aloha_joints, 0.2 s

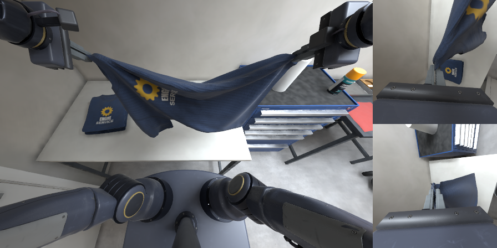R joints 32 -20 24 86 -3 67 -104, 401 -323 1392, 67 0 -74, -74 0 -67, 5. L joints -22 -17 -2 88 -29 73 -79, 398 290 1392, 67 0 -74, -74 0 -67, 3. Torso joints 588. Base. Head 0 57. Camera 40 0 1588, 54 0 -84, 0 -100 0
[-0.379, -0.291, -0.043, 1.533, -0.515, 1.274, -1.380, 0.03, 0.551, -0.344, 0.412, 1.500, -0.055, 1.178, -1.811, 0.04, 0.588, 0.000, 0.000, 0.000, 0.000, 0.999]

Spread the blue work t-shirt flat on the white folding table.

[-0.374, -0.315, -0.079, 1.522, -0.493, 1.310, -1.435, 0.00, 0.544, -0.369, 0.413, 1.516, -0.053, 1.208, -1.804, 0.00, 0.588, 0.000, 0.000, 0.000, 0.000, 0.999]
